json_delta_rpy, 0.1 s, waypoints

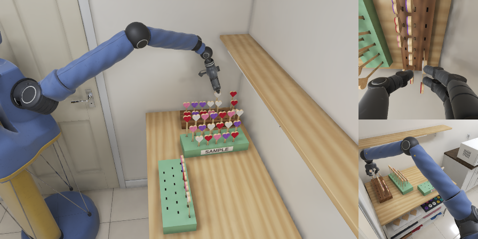R 879 -863 248, 16 -30 -94, 86 52 -2, 22, tips 0 -23 177, 15 22 178, -15 22 178. Base. Camera -530 -1324 1119, 70 37 -61, 47 -88 0

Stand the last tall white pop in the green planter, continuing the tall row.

{"arm": {"position": {"x": 15.0, "y": 1.6, "z": -4.5}, "rotation": {"roll": 0.0, "pitch": -0.5, "yaw": 1.2}, "thumb": {"thumb_x": 0.0, "thumb_y": 0.8, "thumb_z": 0.0}, "index": {"index_x": 0.0, "index_y": 0.1, "index_z": -0.1}, "middle": {"middle_x": 0.0, "middle_y": -0.5, "middle_z": 0.0}}, "base": {"forward": 0.2, "left": 0.1, "turn_left": 0.0}}
